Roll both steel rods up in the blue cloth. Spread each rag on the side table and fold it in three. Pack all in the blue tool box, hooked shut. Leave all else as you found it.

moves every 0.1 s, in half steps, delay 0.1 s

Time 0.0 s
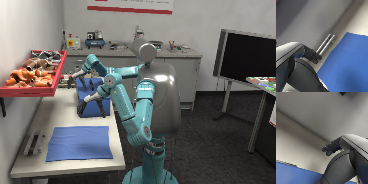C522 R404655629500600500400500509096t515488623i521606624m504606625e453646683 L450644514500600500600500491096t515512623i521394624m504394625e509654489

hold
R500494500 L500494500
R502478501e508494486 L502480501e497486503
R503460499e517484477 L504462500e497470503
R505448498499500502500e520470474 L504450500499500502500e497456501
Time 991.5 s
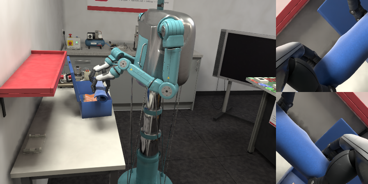C522 R440636610485599493409483463042t515516624i520574626m504573625e511616678 L450636570482598498598518511040t515485625i521429626m504431625e546616545

hold
B499499500
hold
B500498500
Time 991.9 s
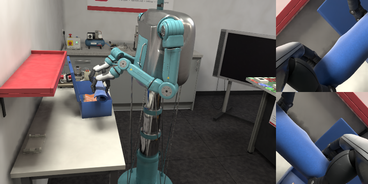C522 R440636610485599493409483462042t515516624i520574626m504573625e511616678 L450636571482598498598518511040t515485625i521429626m504431625e546616546

B500496500
B499495501
B499495501
B499494501
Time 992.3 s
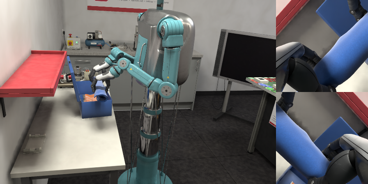C522 R440636612485599493409483462042t515516624i520574626m504573625e511616680 L450636572482598498598518511040t515485625i521429626m504431625e546616547

B499493501
B499492501
B499491501
B498491501
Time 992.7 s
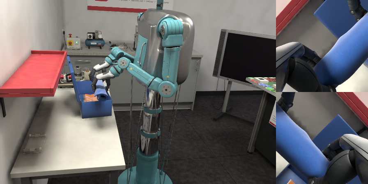C522 R439636615485599493409483462042t515516624i520574626m504573625e511616683 L450636575482598498598518512040t515485625i521429626m504431625e546616550

B498491501
B498490501
B499490502
B499490502
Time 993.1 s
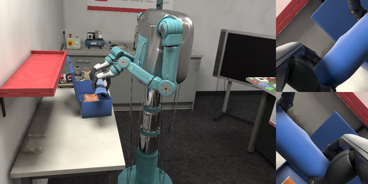C522 R439636619485599493409483462042t515516624i520574626m504573625e510616687 L450636579482598498598518512040t515485625i521429626m504431625e546616554

B498489501
B498489501
B498490502
B499490502
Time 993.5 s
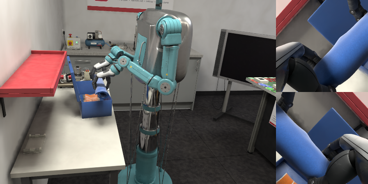C522 R439636623485599493409483461042t515516624i520574626m504573625e509616691 L449636584482598498598518512040t515485625i521429626m504431625e546616559

B499490501
B499491501
B498492501
B498493501
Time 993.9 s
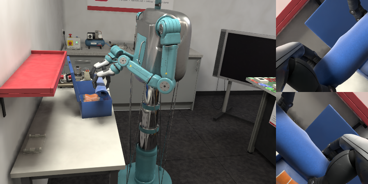C522 R438636627485599493409483461042t515516624i520574626m504573625e508616695 L449636587482598498598518513040t515485625i521429626m504431625e545616563

B499493501
B500494501
B499494501
B499495501
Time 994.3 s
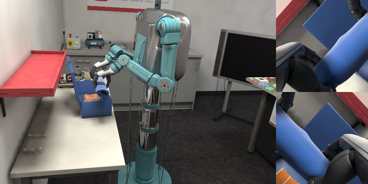C522 R438636629485599493410483461042t515516624i520574626m504573625e508616698 L449636590482598498597518513040t515485625i521429626m504431625e545616566

hold
B500498500
hold
hold
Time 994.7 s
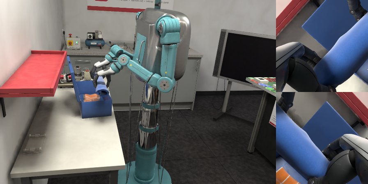C522 R438636631485599493410483461042t515516624i520574626m504573625e507616700 L449636591482598498597518513040t515485625i521429626m504431625e545616568

Lt502480497 B500499500
B499498500
B499497501
B499496501
